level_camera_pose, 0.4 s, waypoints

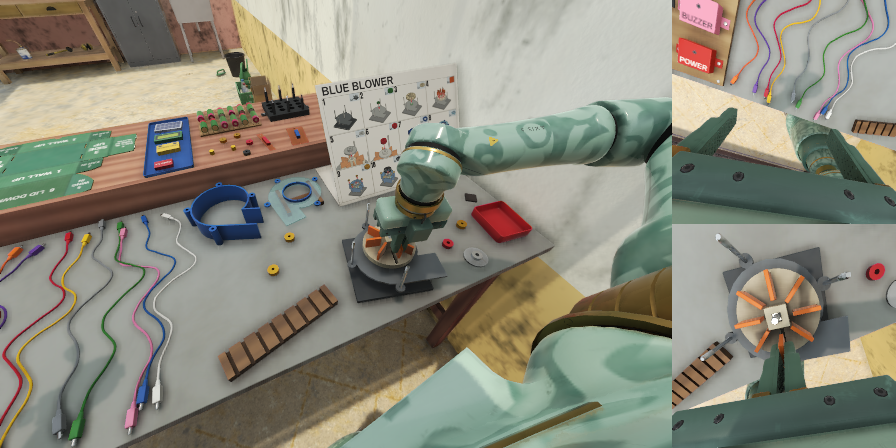R 122 397 315, -2 99 10, 98 0 19, 4. L -488 231 59, 0 100 0, 86 0 52, 110. Base. Head -31 47. Camera 523, 0 73 68, 100 0 0
R530599329498599510598500519004 L378558265500600500586500552110 B500500500 E500500

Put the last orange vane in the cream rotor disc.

R530603329498599510598500518000
